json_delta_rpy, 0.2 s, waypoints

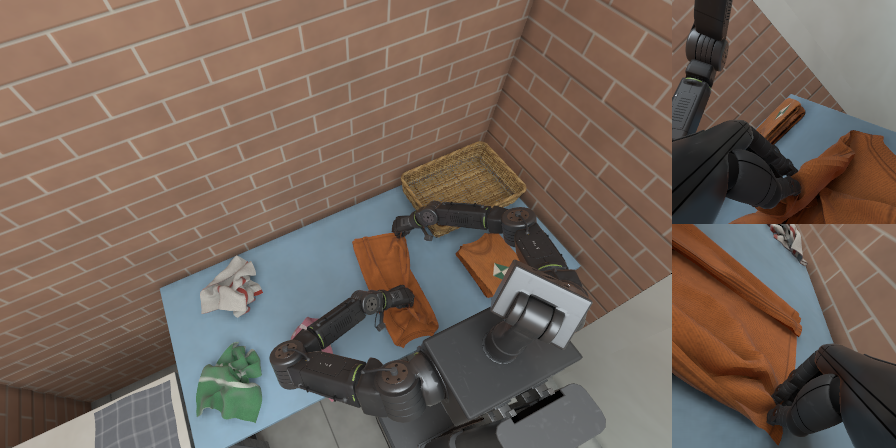R 602 -119 14, 9 -2 -100, 50 87 3, 0, tips 12 30 105, 18 42 106, 3 42 107, -11 38 102, -24 40 92. L 329 6 76, -3 -34 -94, 9 94 -34, 0, tips 13 -34 104, 19 -45 106, 3 -40 105, -11 -38 102, -23 -40 92. Base. Camera -13 329 1328, 50 -16 -85, -41 -91 -7

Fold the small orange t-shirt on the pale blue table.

{"right": {"position": {"x": -0.6, "y": -0.6, "z": -3.9}, "rotation": {"roll": 0.0, "pitch": 0.2, "yaw": 0.0}, "thumb": {"thumb_x": 6.9, "thumb_y": 42.1, "thumb_z": -25.8}, "index": {"index_x": -2.2, "index_y": -22.0, "index_z": -11.7}, "middle": {"middle_x": 2.2, "middle_y": -16.0, "middle_z": -8.9}, "ring": {"ring_x": 0.0, "ring_y": 0.8, "ring_z": 0.0}, "little": {"little_x": 0.1, "little_y": 0.7, "little_z": 0.0}}, "left": {"position": {"x": 0.6, "y": -0.2, "z": -0.2}, "thumb": {"thumb_x": 5.1, "thumb_y": -38.3, "thumb_z": -25.3}, "index": {"index_x": -4.0, "index_y": 26.0, "index_z": -13.9}, "middle": {"middle_x": 2.4, "middle_y": 11.7, "middle_z": -7.1}, "ring": {"ring_x": 0.0, "ring_y": -0.8, "ring_z": 0.5}, "little": {"little_x": 0.1, "little_y": -0.5, "little_z": 0.0}}}
